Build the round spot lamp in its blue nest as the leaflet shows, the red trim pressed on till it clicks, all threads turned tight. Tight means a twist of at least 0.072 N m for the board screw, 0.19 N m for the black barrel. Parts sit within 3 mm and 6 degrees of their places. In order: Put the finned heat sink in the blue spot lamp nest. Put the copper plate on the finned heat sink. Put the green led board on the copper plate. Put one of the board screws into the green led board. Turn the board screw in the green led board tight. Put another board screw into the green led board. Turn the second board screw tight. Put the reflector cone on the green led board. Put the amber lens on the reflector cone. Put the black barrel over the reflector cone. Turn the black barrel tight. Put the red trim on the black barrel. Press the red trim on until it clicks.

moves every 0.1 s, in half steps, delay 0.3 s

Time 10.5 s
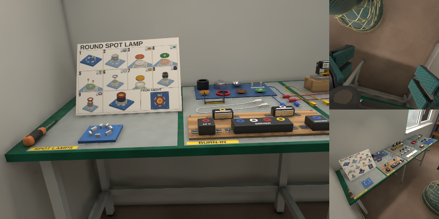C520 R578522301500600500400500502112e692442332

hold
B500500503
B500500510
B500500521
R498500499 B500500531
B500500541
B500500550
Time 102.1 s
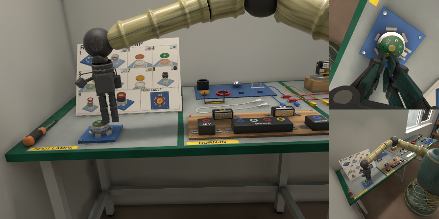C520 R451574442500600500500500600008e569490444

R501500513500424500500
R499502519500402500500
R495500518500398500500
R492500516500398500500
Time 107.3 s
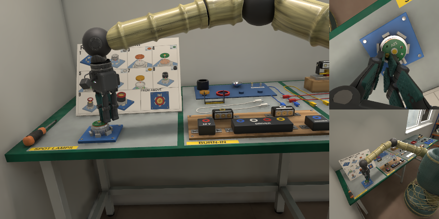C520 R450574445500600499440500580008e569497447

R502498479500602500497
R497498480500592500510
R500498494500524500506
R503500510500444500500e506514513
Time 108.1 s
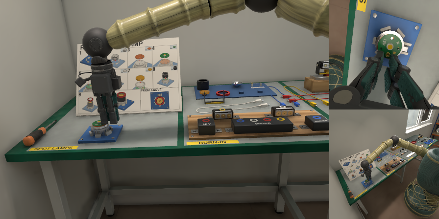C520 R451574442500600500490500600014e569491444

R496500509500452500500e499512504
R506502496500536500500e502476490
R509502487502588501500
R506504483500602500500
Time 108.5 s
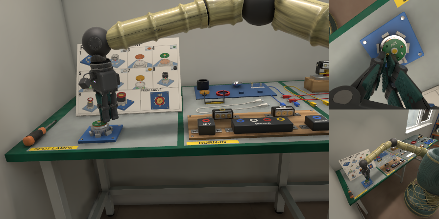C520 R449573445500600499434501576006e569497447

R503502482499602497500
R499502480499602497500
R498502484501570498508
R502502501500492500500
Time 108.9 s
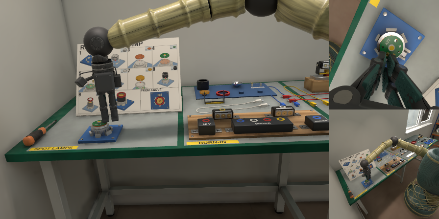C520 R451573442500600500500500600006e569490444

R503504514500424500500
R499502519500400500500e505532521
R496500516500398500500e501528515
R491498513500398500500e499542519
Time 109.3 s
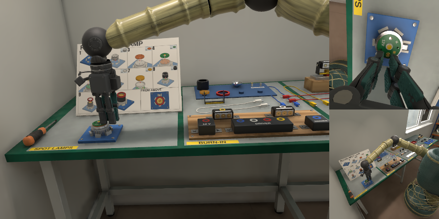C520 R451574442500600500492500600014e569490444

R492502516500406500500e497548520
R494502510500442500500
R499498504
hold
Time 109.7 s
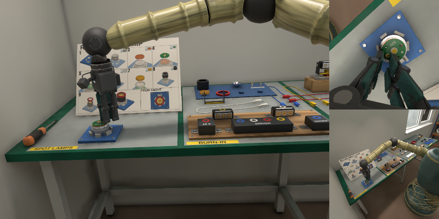C520 R449574445500600500433500574014e569499448

hold
R505500493500542500494e502472488
R509498487500586500500e503454482
R509498482500602500500
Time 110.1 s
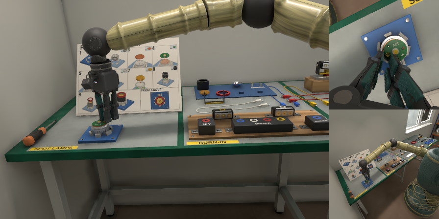C520 R449574445500600500427500568014e569500448

R505498481500602500497
R501498481500600500500
R499498480500598500505
R499498491500542500500
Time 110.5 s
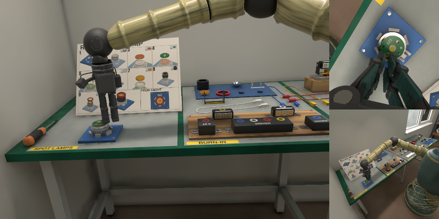C520 R451574442500600500498500600008e569491444

R502498507500458500500
R502500518498410499500
R497500520498398499500e505536521
R494500517500400500500
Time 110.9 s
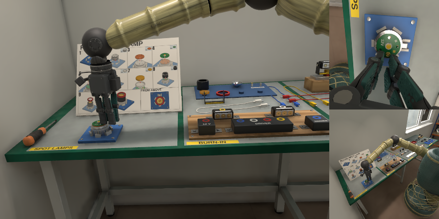C520 R451574440500600501514499599013e569489443

R491500513502400501500e499544519
R491500512500418500500
R497502507500458500500
hold
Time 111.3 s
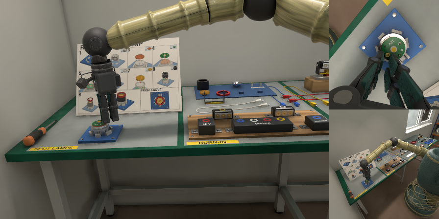C520 R449573444500600500441500581013e569497447

R502500501500498500500
hold
R500500500
R500498496500506500500
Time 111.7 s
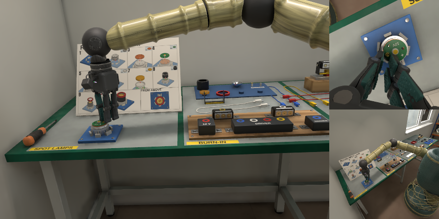C520 R449574445500600500426500568013e569500448

R501500496500516500500
R503500497500520500494
R503500499500512500500
hold
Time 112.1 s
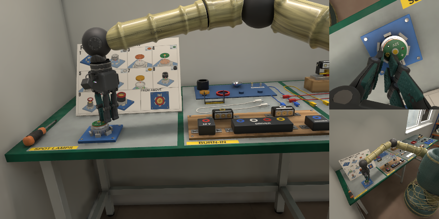C520 R449574445500600500430500572013e569499448

hold
R501498496500514500500
R504498491500548500497
R506498485500576500505
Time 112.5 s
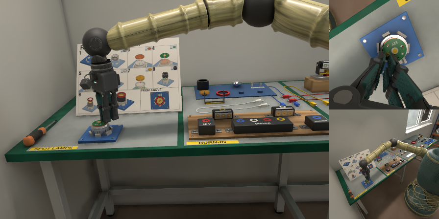C520 R450574445500600500434500575008e569499448

R506498485500584500500
R504498484500576500500
R502498488500554500500
R500498494498532499500
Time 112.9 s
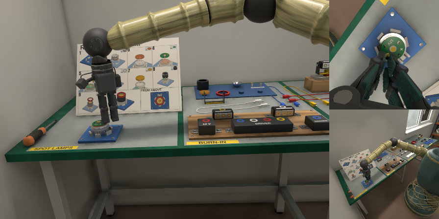C520 R450574443500600500477500597008e570495446

R500498496498518499500
R501498498500510500500
R501498498
hold
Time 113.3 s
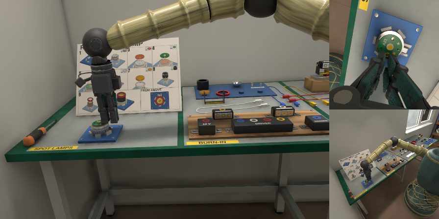C520 R451574441500600500507500600008e569492445

hold
R501498498499500502510
R501498498499500502507
R500498500500500500500
R500500500
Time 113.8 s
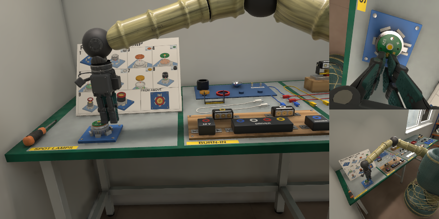C520 R451574441500600500508500600008e569492445

R500498500
R500488500
R506476500
R522466504
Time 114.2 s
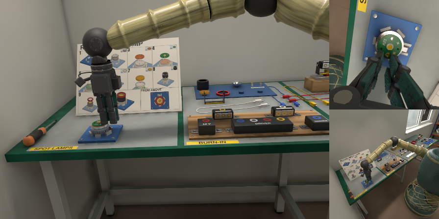C520 R451574441500600500508500600015e569492445

R542462512500496500507
R567468521500484500500
R587482525500474500500e584472539
R603490529500470500500
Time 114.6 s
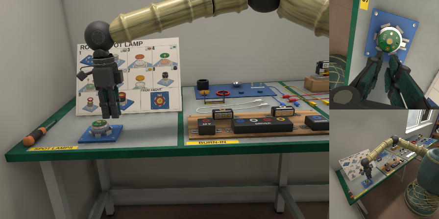C520 R456567442500600500507500600018e575487446

R611496534498468499500
R615498540498470499500
R616500549499472497500
R614500555501474498500
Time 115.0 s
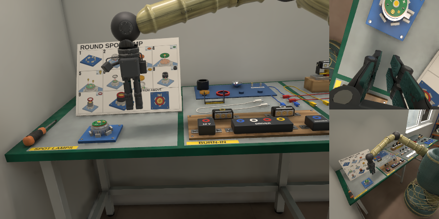C520 R477564449499600500485499599022e596483456

R607500561501476498500
R604500568499476497500
R602500574499474497500
R599502577500468500500
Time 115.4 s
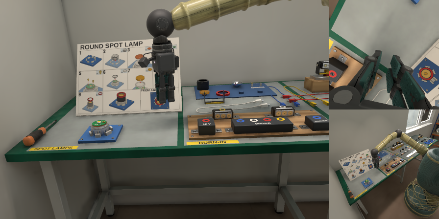C520 R502564461499600501466499594022e621483464

R595500577500464500500
R594500579501462498500
R593500581501464498500
R592500583501466498500
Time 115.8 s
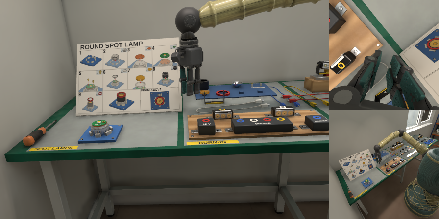C520 R524564477499600500445499583022e644488469

R590500584501468498500
R587500585500468500500
R587500587500470500500
R587500587501470498500
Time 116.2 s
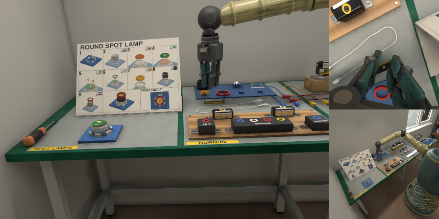C520 R544564496499600500425500566022e662494470

R585500586501470498500
R585500586501470498500
R585500586502470501500
R585500586502470501500
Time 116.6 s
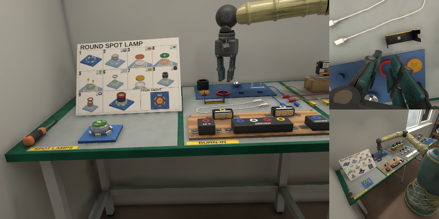C520 R563564515500600499412500547022e675500469

R585502584503470499500
R581508580503468499500
R572516575501470498500
R562526562501478498500
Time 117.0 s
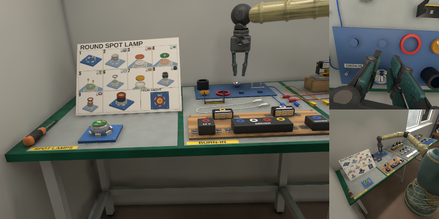C520 R585565537499600500402499522022e684505468

R545536545503486499500
R526542527
R510536513
R501520503
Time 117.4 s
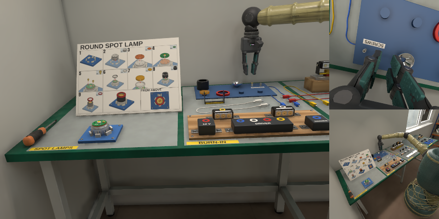C520 R597572549500600500400500507022e687509468

hold
hold
hold
R498498499
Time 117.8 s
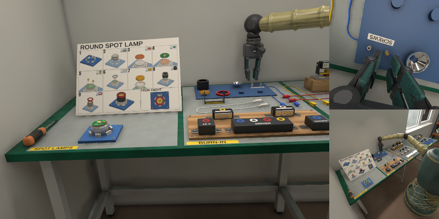C520 R598576550500600500400500507022e687511469

hold
R496496500
hold
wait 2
R502510501
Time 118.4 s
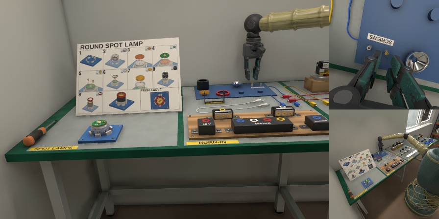C520 R597575551500600500400500507022e687511469

R503520503
R501520503
R503512499
R501506498
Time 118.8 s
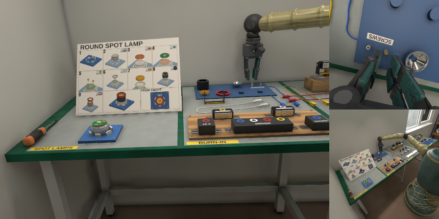C520 R598577551500600500400500507022e687512469

R501504498
hold
hold
R498498499500500500486
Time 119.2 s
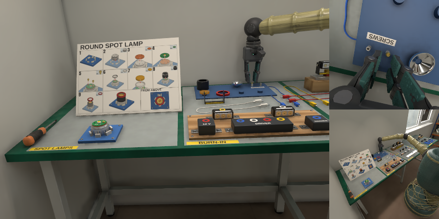C520 R598580551500600500400500507022e687513469

R498498499
hold
hold
R501498498500500500497
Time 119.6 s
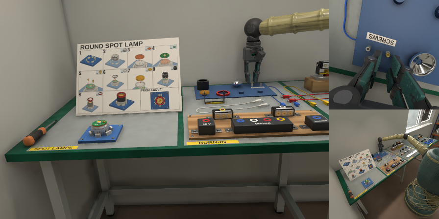C520 R598580551500600500400500507014e687513469

hold
hold
hold
R500478500
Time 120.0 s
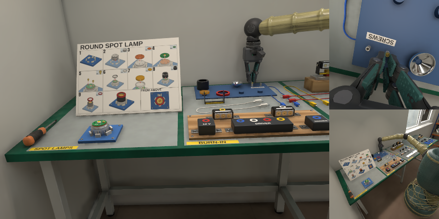C520 R598580551500600500400500507008e687513469

R499456497e498490499
R493442491e499486497
R486442482500498500500e500482496
R468446460500492500500
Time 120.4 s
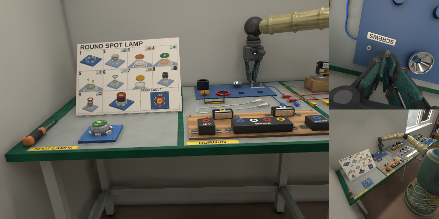C520 R598574551500600500400500507008e687512469

R452456436500484500500
R435470417500478500500
R429484406498474499500
R427494401498474499500
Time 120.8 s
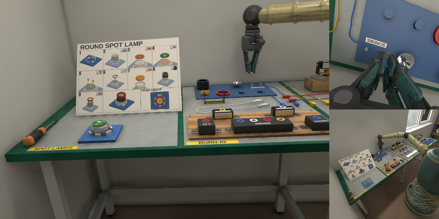C520 R592564543500600500400500501008e687507468

R426498398500474500500
R424498398500476500500
R419500400497476501500
R414500405497476501500e453492512
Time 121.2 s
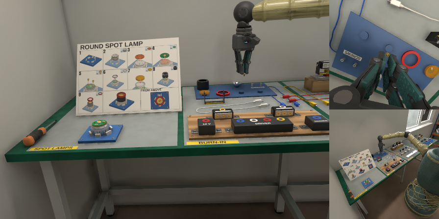C520 R576562521500600501402500481008e685504468

R408500411498476499500
R404502416498476499500
R400500421499476502500
R398498426499476502500
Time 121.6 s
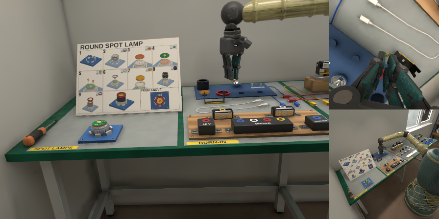C520 R558562500500600501407501464008e674500470

R396500432497474501500
R388500435499472502500
R384500438500472500500
R387498444500472500500
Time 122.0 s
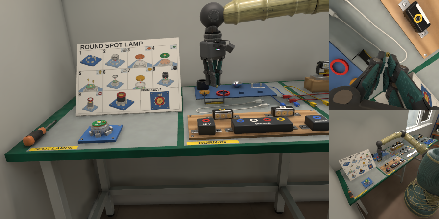C520 R532562482500600500417500445008e655496472

R385500447499472502500
R385500454499474502500
R382500455501474503500
R380500456501474503500
